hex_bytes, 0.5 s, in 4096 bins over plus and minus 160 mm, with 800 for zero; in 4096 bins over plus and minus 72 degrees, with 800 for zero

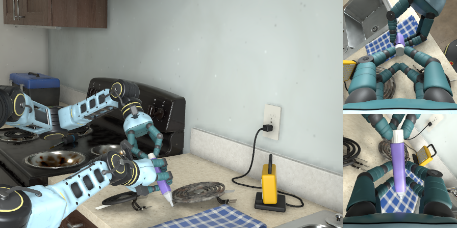R -14 382 1078, 53 35 78, 76 -60 -25, 16, tips 18 -18 131, 19 15 130, -19 17 130, -19 -16 130. L -43 343 1138, 40 71 -58, -91 35 -20, 12, tips 19 14 130, 19 -14 131, -19 -5 130, -19 5 130. Camera 514, 1 19 98, 100 -4 0

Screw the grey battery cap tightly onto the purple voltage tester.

800800800800800800FC88008008008008008008008008008008008008077D87FF80C8018D3FFF800800800800800800800800800800800800
